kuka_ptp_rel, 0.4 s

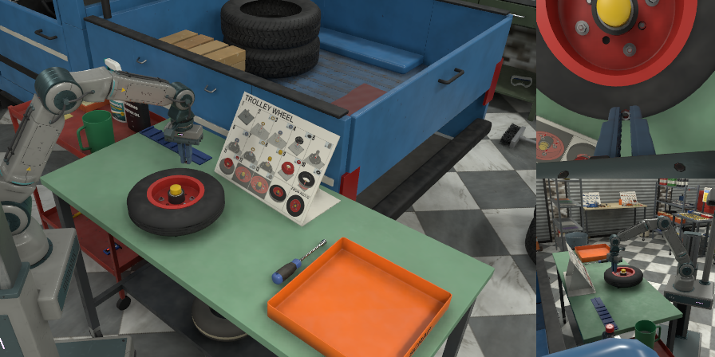R joints 78 26 19 90 -8 65 -39, 287 -480 1020, 1 -1 -100, 33 94 -1, 9. Torso joints 475. Base. Camera -1163 -579 1939, 82 -9 -57, -10 -99 1

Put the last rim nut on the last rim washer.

PTP_REL {A1 14.85, A2 -6.64, A3 6.84, A4 8.91, A5 -0.18, A6 -1.39, A7 -42.47}
GRIP(0.0)
